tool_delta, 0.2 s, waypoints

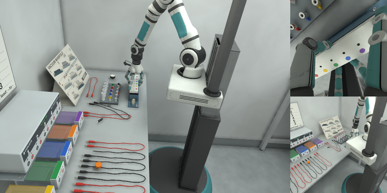R -6 751 1369, 0 100 0, 100 0 1, 59, tips 0 -38 147, 105 -35 136, 22 30 146, -22 30 146, -103 -35 137. Base. Camera 843, 5 53 84, 100 -9 0

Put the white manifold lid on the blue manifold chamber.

R500502501502499500485t500522491i495502504m498482494r501482494l504502503 B500500500
